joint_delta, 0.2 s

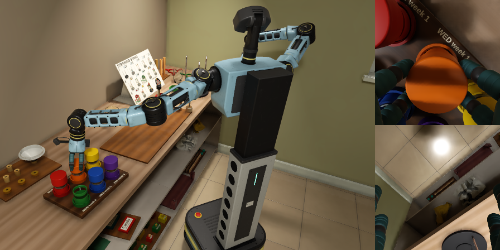R joints -23 127 28 121 120 -73 -47, 393 -266 284, 0 0 -100, 0 100 0, 112, tips 19 -66 131, 19 66 131, -19 66 131, -19 -66 131. L joints 116 120 -113 54 -103 75 -73, 90 798 109, 2 15 -99, 98 -18 -1, 44, tips 19 29 130, 19 -31 130, -19 -30 130, -19 29 130. Torso joints 738. Base. Camera -990 841 927, 76 -40 -51, -43 -90 6

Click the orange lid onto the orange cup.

R499504503498503499501500 L497501504500503503498486t500495499i500510498m500509498r500492498 T499 B500500500
